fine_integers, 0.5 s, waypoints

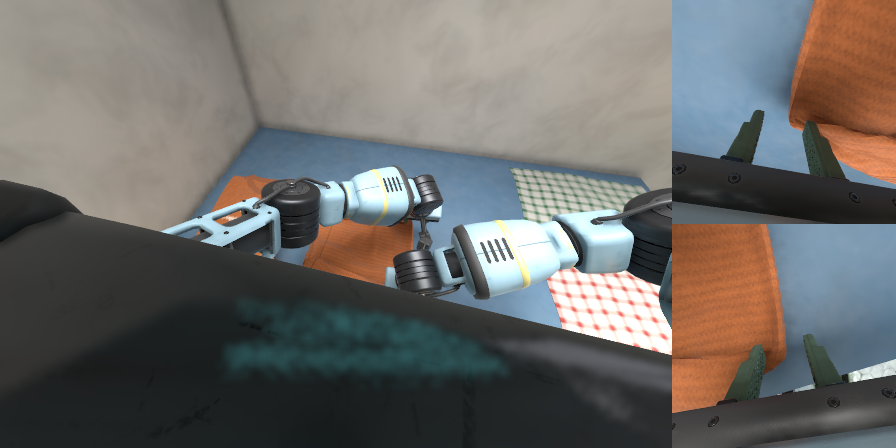R 325 -113 861, 26 -16 -95, 0 -99 17, 44. L 554 -121 862, 38 -16 -91, 0 99 -17, 44. Base. Head 14 54. Camera 83 18 1431, 56 14 -81, 25 -97 0
32485,-11348,86114,29470,286,3858,4355,55370,-12094,86152,-455,27461,-2346,4434,0,0,0,2501,9506

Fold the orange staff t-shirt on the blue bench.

33881,-14517,93197,30528,1543,2622,4855,54566,-7307,93201,-3022,28578,-839,4834,4,8,2,2495,9481
